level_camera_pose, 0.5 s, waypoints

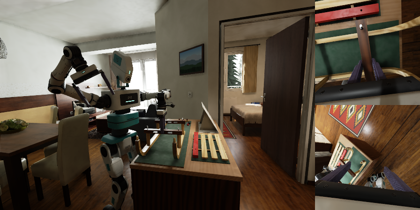R -303 58 758, 40 91 10, -89 42 -19, 128. L 24 344 1047, 0 100 1, -27 0 -96, 35. Base. Camera 504, -1 14 99, 100 5 0
R424515439540591510411542481128 L506586512500600501473500404035 B500500500

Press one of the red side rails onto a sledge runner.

R424515439540591510411541481128 L506580512499600501475501403046
